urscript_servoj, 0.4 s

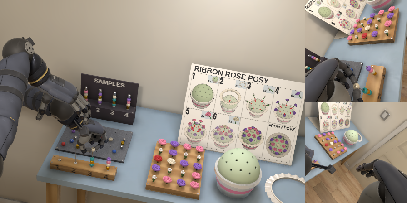R joints 93 42 -71 120 66 -98 72, 502 -127 362, 0 0 -100, 100 0 0, 96, tips 15 -12 123, 21 106 124, 4 106 125, -13 107 122, -28 104 102. L joints 45 7 -53 83 4 -95 71, 607 50 89, 0 0 -100, -90 -43 0, 3, tips 18 -33 106, 19 -59 108, 7 -44 68, -10 -41 61, -21 -40 55. Torso joints 720. Camera 459 -1225 1162, 21 81 -56, 98 -17 11
servoj([1.6288, 0.7251, -1.2373, 2.0860, 1.1572, -1.7105, 1.2583]) # right
rq_move(0) # right
set_thumb([0.015, -0.012, 0.123]) # right
set_index([0.021, 0.106, 0.124]) # right
set_middle([0.004, 0.106, 0.125]) # right
set_ring([-0.013, 0.107, 0.122]) # right
set_little([-0.028, 0.104, 0.102]) # right
servoj([0.7915, 0.1287, -0.9218, 1.4408, 0.0683, -1.6648, 1.2470]) # left
rq_move(247) # left
set_thumb([0.018, -0.033, 0.106]) # left
set_index([0.019, -0.059, 0.108]) # left
set_middle([0.007, -0.044, 0.068]) # left
set_ring([-0.010, -0.041, 0.061]) # left
set_little([-0.021, -0.040, 0.055]) # left
set_torso([0.720])

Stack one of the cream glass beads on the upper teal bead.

servoj([0.7849, 0.1313, -0.9224, 1.4384, 0.0653, -1.6559, 1.2498]) # left
rq_move(255) # left
set_thumb([0.018, -0.035, 0.105]) # left
set_index([0.019, -0.057, 0.107]) # left
